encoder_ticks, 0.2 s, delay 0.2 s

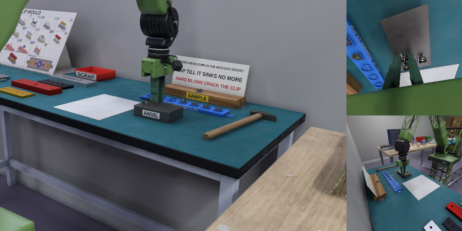R joints -4 39 109 0 32 97, 809 55 35, 0 0 -100, -100 4 0, 19. Torso joints 555. Camera -125 -510 338, 84 46 -30, 49 -87 5
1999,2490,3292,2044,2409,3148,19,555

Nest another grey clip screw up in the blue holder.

1998,2488,3266,2045,2437,3041,17,555
